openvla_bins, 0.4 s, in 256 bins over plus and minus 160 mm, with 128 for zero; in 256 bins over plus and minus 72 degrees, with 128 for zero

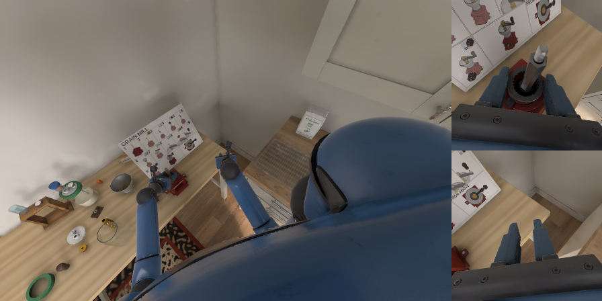R -9 27 826, -12 -24 96, 99 -15 9, 23. L -304 133 856, 8 -25 96, 100 8 -6, 54. Base. Camera 894, -1 -58 -82

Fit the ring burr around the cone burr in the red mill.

128 128 128 128 128 128 63 128 132 133 128 128 128 121 128 128 128
